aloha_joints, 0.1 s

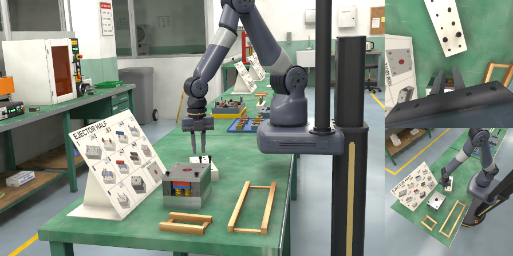R joints -39 41 102 0 37 109, 366 247 131, 0 0 -100, -94 -34 0, 21. Torso joints 592. Base. Camera 6 1712 531, 25 -95 -21, -97 -24 -5
[-0.679, 0.715, 1.785, -0.004, 0.643, 1.905, 0.19, 0.592, 0.000, 0.000, 0.000]

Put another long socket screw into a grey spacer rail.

[-0.563, 0.706, 1.854, -0.012, 0.585, 1.657, 0.19, 0.592, 0.000, 0.000, 0.000]
